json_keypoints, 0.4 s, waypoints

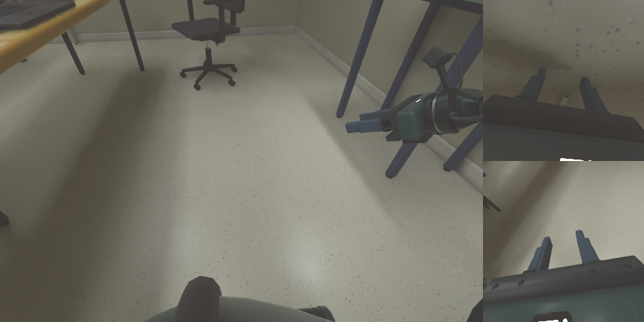R 470 -313 673, 71 41 -57, 50 -86 0, 43. L 61 484 44, 10 31 -94, -95 32 0, 60. Base. Head -9 43. Camera 111 -12 939, 72 -11 -68, -15 -99 0
{"right": {"points": [384.5, -363.1, 741.6, 454.0, -286.2, 673.4, 485.7, -340.5, 673.5]}, "left": {"points": [48.6, 446.2, 157.3, 22.5, 496.5, 44.1, 98.7, 471.0, 43.7]}, "base": [0.0, 0.0, 0.000], "head": [-0.150, 0.752]}

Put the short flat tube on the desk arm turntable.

{"right": {"points": [384.5, -363.2, 741.5, 454.0, -286.3, 673.4, 485.7, -340.6, 673.4]}, "left": {"points": [48.6, 446.1, 157.0, 22.5, 496.4, 43.9, 98.7, 470.9, 43.5]}, "base": [2.4, 23.6, 0.000], "head": [-0.148, 0.752]}
